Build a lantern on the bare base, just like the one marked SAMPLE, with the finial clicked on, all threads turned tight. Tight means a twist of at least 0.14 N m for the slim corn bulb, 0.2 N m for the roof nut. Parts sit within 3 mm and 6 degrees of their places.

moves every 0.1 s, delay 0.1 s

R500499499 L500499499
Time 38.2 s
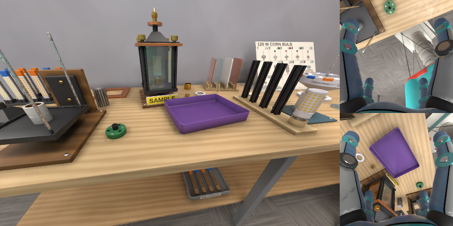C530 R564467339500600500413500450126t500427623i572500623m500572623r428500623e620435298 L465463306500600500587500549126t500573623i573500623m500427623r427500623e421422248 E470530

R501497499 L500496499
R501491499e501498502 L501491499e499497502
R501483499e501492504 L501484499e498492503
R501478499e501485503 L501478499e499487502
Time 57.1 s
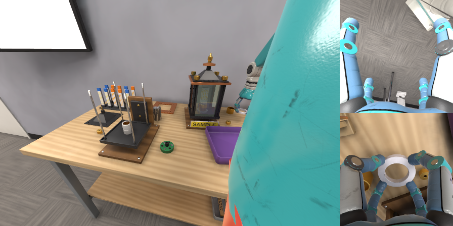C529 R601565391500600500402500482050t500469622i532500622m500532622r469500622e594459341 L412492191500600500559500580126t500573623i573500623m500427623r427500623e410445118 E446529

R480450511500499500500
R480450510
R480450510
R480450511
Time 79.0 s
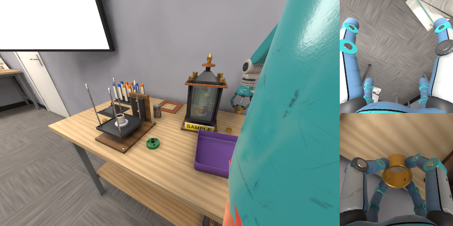C529 R599566395500600500416500555036t500476622i526500622m500526622r476500622e594462342 L412492191500600500559500580126t500573623i573500623m500427623r427500623e410445118 E446529

R480452506499498500500
R479451506499497500500
R478451507500497501500
R479452507500498501500
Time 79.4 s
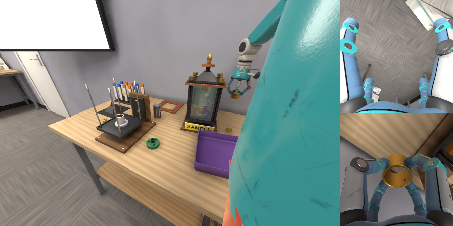C529 R589545399500600500414500552036t500476622i526500622m500526622r476500622e593449339 L412492191499600500559500580126t500573623i573500623m500427623r427500623e410445118 E446529

R479452506500498500500
R478451506500498500500
R478453507500497500500
R475454507500497500500
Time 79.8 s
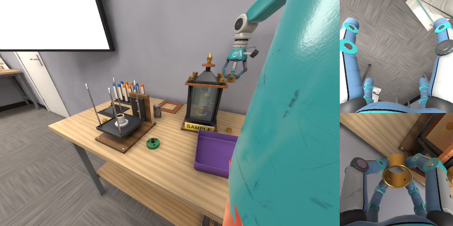C529 R578521402500600500412500548036t500476622i526500622m500526622r476500622e593442336 L412492191500600501559500580126t500573623i573500623m500427623r427500623e410445118 E446529

R467463507500497500500
R459475507500496500500
R452486507500494500500
R450493507500494500500
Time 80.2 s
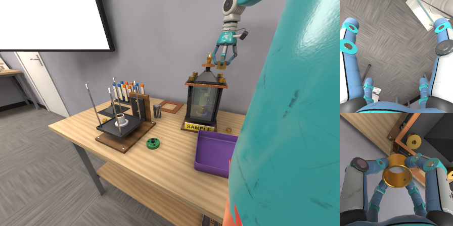C529 R559512406500600500409500541036t500476622i526500622m500526622r476500622e591446339 L412492191499600501559500580126t500573623i573500623m500427623r427500623e410445118 E446529

R449497504500495500500
R448499501500495501500
R448500498500494501500
R449500495500494500500
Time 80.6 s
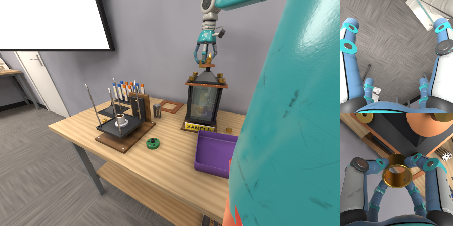C529 R538512406500600500406500535036t500476622i526500622m500526622r476500622e583460348 L412492191499600501559500580126t500573623i573500623m500427623r427500623e410445118 E446529

R449501493500493500500
R450501492500493500500
R450501489500494500500
R449501487500494500500
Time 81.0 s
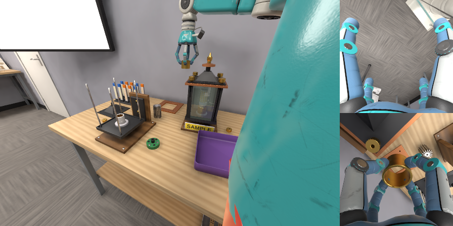C529 R515513403500600500403500525036t500476622i526500622m500526622r476500622e569468354 L412492191499600501559500580126t500573623i573500623m500427623r427500623e410445118 E446529

R450501484500494501500
R452500482500494501500
R453500479500494500500
R454500477500494500500e468504502
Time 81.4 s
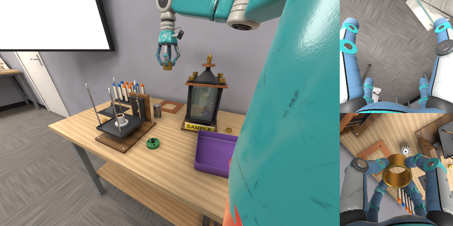C529 R493514395500600500401500516036t500476622i526500622m500526622r476500622e554473357 L412492191499600501559500580126t500573623i573500623m500427623r427500623e410445118 E446529

R455501475500494500500
R456501473500494501500
R457500472500494501500
R458500471500495500500t500528483i462501475m501461475r537501474
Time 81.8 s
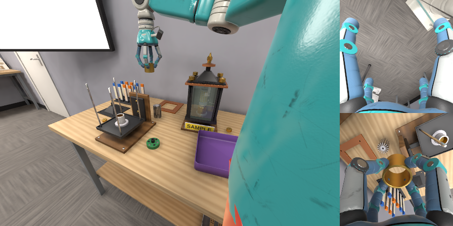C529 R473514384500600500400500507036t500476622i526500622m500526622r476500622e539475357 L412492191500600500559500580126t500573623i573500623m500427623r427500623e410445118 E446529

R458501468500495500500t500524487i466501481m501466481r533501480
R460503468500494500500i466501481m501466481r533501480
R465513470500495500500i466501481m501466481r533501480
R471525473500496501500t500527484i462501476m501462476r536501475
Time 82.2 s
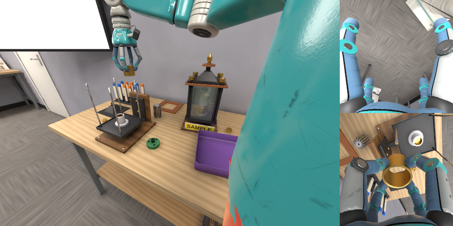C529 R455518370500600500400500499037t500476622i526500623m500526622r476500622e525478354 L412492191500600501559500580126t500573623i573500623m500427623r427500623e411445118 E446529

R479537480500497501500t500530481i459501471m501459471r539501470
R486545486t500532479i456501467m501456467r542501466
R491548490500499500500t500528484i461501475m501461475r537501474e494521494
R494547493t500524487i466501480m501466480r532501480
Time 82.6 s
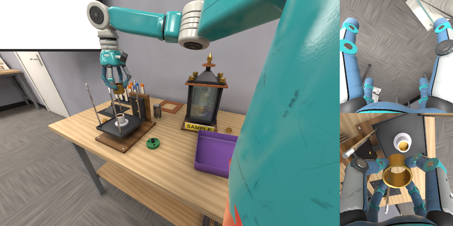C529 R448537363500600500400500495036t500476622i526500623m500526622r476500622e519487350 L412492191500600500559500580126t500573623i573500623m500427623r427500623e410445118 E446529

R496539494t500527484i462501476m501462476r536501476
R497529496t500526485i463501477m501463477r535501477
R499515498t500524487i466501480m501466480r533501480
Ri466501480m501466480r532501480
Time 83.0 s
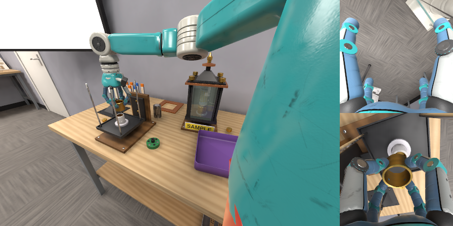C529 R446550361500600500400500495037t500476622i526500623m500526622r476500622e518493348 L412492191500600501559500580126t500573623i573500623m500427623r427500623e411445118 E446529

Ri466501480m501466480r533501480
Ri466501480m501466480r533501480
R501498500500499500500i466501480m501466480r533501480
Ri466501480m501466481r533501480
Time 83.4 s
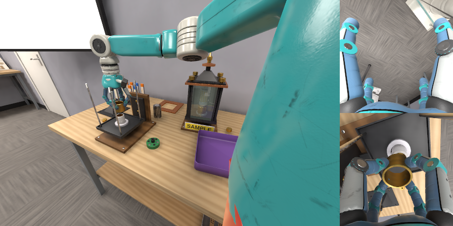C529 R446550361500600500400500494037t500476622i526500623m500526622r476500622e518493348 L412492191500600501559500580126t500573623i573500623m500427623r427500623e410445118 E446529

R500503498i466501480m501466481r533501480
R498511496i466501480m502466480r533501479
R497514496i466501480m502466480r533501480
R498509498i466501480m502466480r533501480
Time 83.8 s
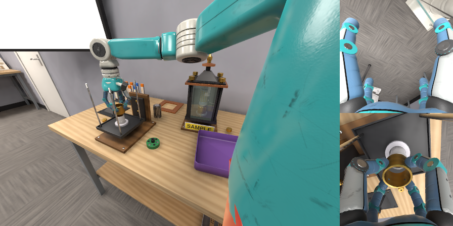C529 R445555360500600500400500494037t500476622i526500623m500526623r476500622e517495347 L412492191500600500559500580126t500573623i573500623m500427623r427500623e410445118 E446529

R500505499i466501480m502466480r533501480
R501504500i466501480m502466480r533501479
R501503500i466501480m502466480r533501479
Ri466501480m502466480r533501480
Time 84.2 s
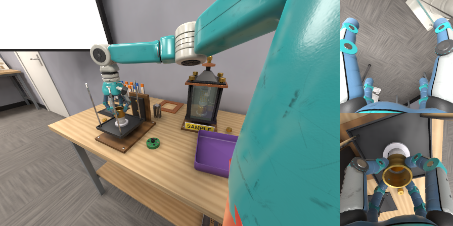C529 R445557360500600500400500494037t500476622i526500623m500526623r476500622e516496346 L412492191500600501559500580126t500573623i573500623m500427623r427500623e410445118 E446529

Ri466501480m502466480r533501480
Ri466501480m502466480r533501480
Ri466501480m502466480r533501479
Ri466501480m502466480r533501479
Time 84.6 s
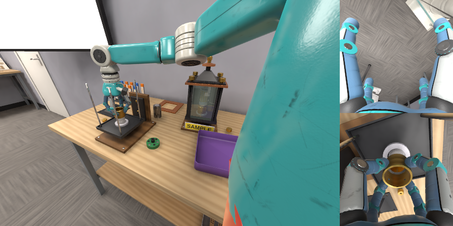C529 R445557360500600500400500494037t500476622i526500623m500526623r476500622e516496346 L412492191500600501559500580126t500573623i573500623m500427623r427500623e410445118 E446529

Ri466501480m502466480r533501479
R501498499i466501480m502466480r533501480
Ri466501480m502466480r533501480
Ri466501480m502466480r533501479
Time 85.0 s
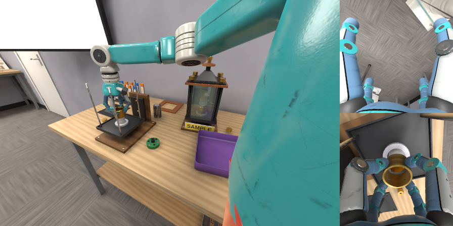C529 R445557360500600500400500494037t500476622i526500623m500526623r476500622e517496346 L412492191500600501559500580126t500573623i573500623m500427623r427500623e410445118 E446529

Ri466501480m502466480r533501479
Ri466501480m502466480r533501479
R501500500i466501480m502466480r533501480
R501509500i466501480m502466480r533501480
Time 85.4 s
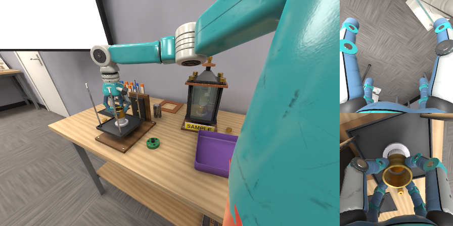C529 R445558360500600500400500494037t500476622i526500623m500526623r476500622e517497346 L412492191500600501559500580126t500573623i573500623m500427623r427500623e410445118 E446529

R501518499i466501480m502466480r533501479
R501517499i466501480m502466480r533501479
R501511499t500526486i464501478m502464478r534501477
R501505499t500525486i465501479m502465479r534501478
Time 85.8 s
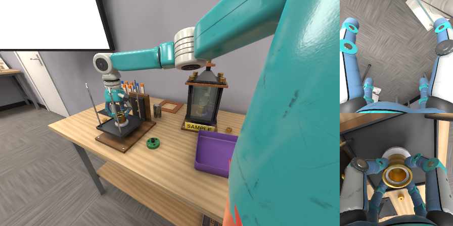C529 R446565360500600500400500494037t500476622i526500623m500526623r476500622e516500345 L412492191500600500559500580126t500573623i573500623m500427623r427500623e411445118 E446529

Rt500524487i466501480m502466480r533501479
Rt500527484i462501476m502462476r536501475
Rt500530481i459501471m502459471r539501470
Rt500525486i465501479m502465479r534501478
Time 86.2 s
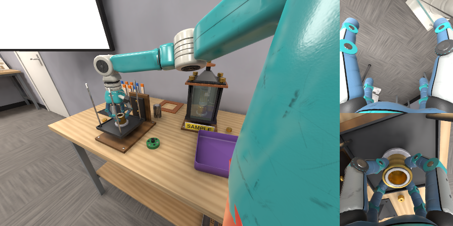C529 R445565360500600500400500494036t500476622i526500622m500526622r476500622e516500345 L412492191500600500559500580126t500573623i573500623m500427623r427500623e410445118 E446529

Rt500509496i487500495m501487495r513500495
Rt500499500i501500500m500501500r499500500
Rt500498500i502500500m500502500r498500500
R501500500t500497500i503500500m500503500r497500500
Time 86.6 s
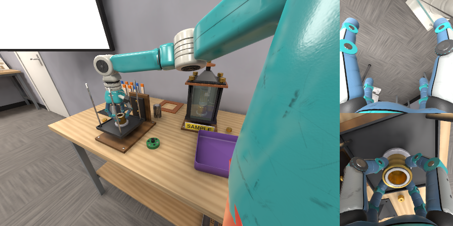C529 R446565360500600500400500494042t500474623i528500623m500528623r473500623e516500345 L412492191500600501559500580126t500573623i573500623m500427623r427500623e410445118 E446529

hold
Rt500498500i502500500
Ri501500500
Rt500496500i503500500m500504500r496500500
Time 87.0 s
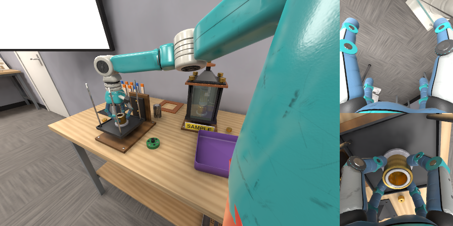C529 R446565360500600500400500494045t500472623i530500623m500530623r472500623e516500345 L412492191500600501559500580126t500573623i573500623m500427623r427500623e410445118 E446529

R500496499t500493500i506500500m500507500r492500500
R500491499t500493500i506500500
R501480500
R502469500
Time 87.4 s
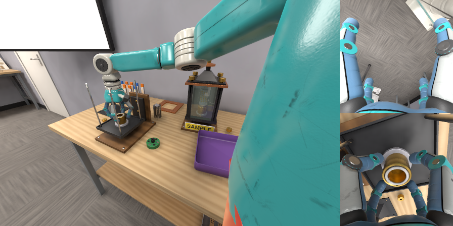C529 R446561360500600500400500494058t500464623i536500623m500536623r465500623e517498346 L412492191500600500559500580126t500573623i573500623m500427623r427500623e410445118 E446529

R504458500r498500500
R506450500e508476511
R508446500e508473511
R510448499
